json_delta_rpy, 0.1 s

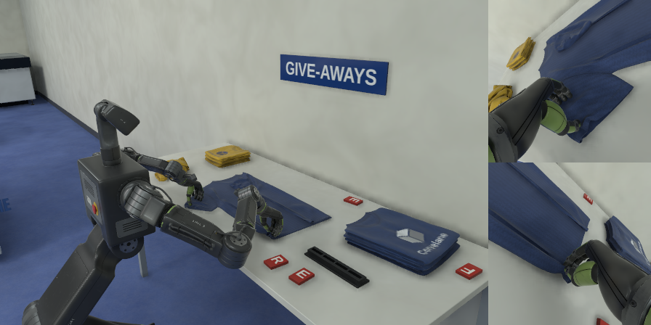R 525 -237 28, 1 0 -100, 100 -1 1, 0, tips 18 50 120, 22 59 126, 5 53 124, -13 51 122, -28 53 109. L 444 234 16, 1 0 -100, -94 -34 -1, 51, tips 15 -14 124, 21 -80 125, 4 -81 125, -13 -78 122, -28 -80 110. Base. Camera -345 -1341 828, 53 78 -34, 82 -58 -3

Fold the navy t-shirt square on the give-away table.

{"left": {"grip": 0.24, "thumb": {"thumb_x": 0.7, "thumb_y": -4.4, "thumb_z": -0.6}, "index": {"index_x": 0.0, "index_y": 3.0, "index_z": -0.1}, "middle": {"middle_x": 0.0, "middle_y": 2.3, "middle_z": 0.0}, "ring": {"ring_x": 0.0, "ring_y": 1.9, "ring_z": 0.0}, "little": {"little_x": 0.0, "little_y": 2.7, "little_z": 0.1}}}
